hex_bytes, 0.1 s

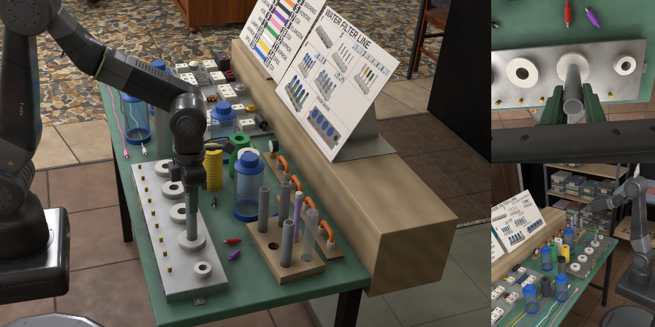R -104 809 1035, 0 100 0, 31 0 -95, 24. Base. Camera 957, 1 56 83, 100 -2 0

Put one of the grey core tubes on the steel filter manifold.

80C80380180180A7FF999800800800
